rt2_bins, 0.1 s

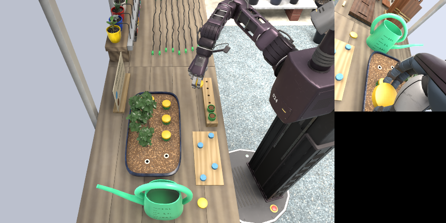R 361 -207 301, 0 0 -100, 67 74 0, 34, tips 13 14 104, 20 60 105, 4 62 105, -8 36 47, -18 35 43. Base. Camera 670 446 1060, -15 -58 -80, -97 26 -1

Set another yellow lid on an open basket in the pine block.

0 125 128 128 128 128 137 193 128 128 128 128 128 128 128 128 128 128 128 128 128 128 128 128 128 128
